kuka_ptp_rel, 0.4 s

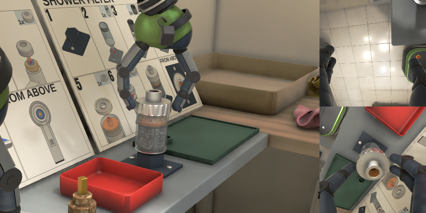R joints -34 45 28 -5 -109 -7, 545 89 974, 6 5 -100, 74 66 7, 60, tips 0 -39 145, 12 38 146, -12 38 146. L joints 52 22 68 23 -116 32, 426 582 976, 14 10 -99, -15 -98 -12, 126, tips 0 75 145, 12 -74 147, -12 -74 147. Torso joints 834. Base. Camera 105 791 1179, 50 -83 -25, -84 -53 5

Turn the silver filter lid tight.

R: GRIP(35.8)
R: SET_thumb({thumb_x 0.0, thumb_y 25.9, thumb_z -6.0})
R: SET_index({index_x 0.0, index_y -19.7, index_z -3.3})
R: SET_middle({middle_x 0.0, middle_y -20.2, middle_z -3.4})
